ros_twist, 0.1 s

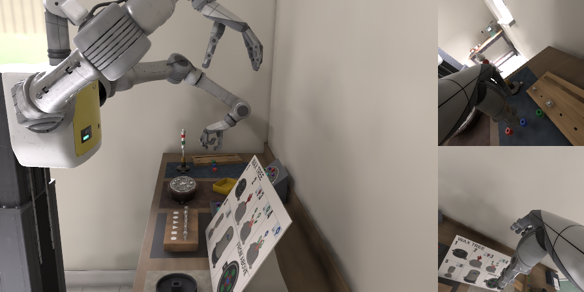R 557 -153 1358, 0 0 -100, 100 0 0, 104, tips 9 -10 133, 25 112 135, 7 113 135, -11 113 131. L 459 564 895, -12 -2 -99, 99 11 -12, 10, tips 17 -32 122, 18 -70 124, 7 -47 80, -11 -43 71. Base. Camera 585 -1156 1468, -5 95 -31, 100 6 2

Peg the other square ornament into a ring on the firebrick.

right_twist: {linear: {x: 0.000, y: 0.000, z: 0.000}, angular: {x: 0.00, y: 0.00, z: 0.00}}
right_gripper: {position: 0.104}
right_thumb: {thumb_x: 0.000, thumb_y: 0.000, thumb_z: 0.000}
right_index: {index_x: 0.000, index_y: 0.000, index_z: 0.000}
right_middle: {middle_x: 0.000, middle_y: 0.000, middle_z: 0.000}
right_ring: {ring_x: 0.000, ring_y: 0.000, ring_z: 0.000}
left_twist: {linear: {x: 0.005, y: 0.152, z: -0.069}, angular: {x: 0.03, y: 0.00, z: 0.69}}
left_gripper: {position: 0.010}
left_thumb: {thumb_x: 0.000, thumb_y: 0.000, thumb_z: 0.000}
left_index: {index_x: 0.000, index_y: 0.000, index_z: 0.000}
left_middle: {middle_x: 0.000, middle_y: 0.000, middle_z: 0.000}
left_ring: {ring_x: 0.000, ring_y: 0.000, ring_z: 0.000}
cmd_vel: {linear: {x: 0.000, y: 0.000}, angular: {z: 0.00}}
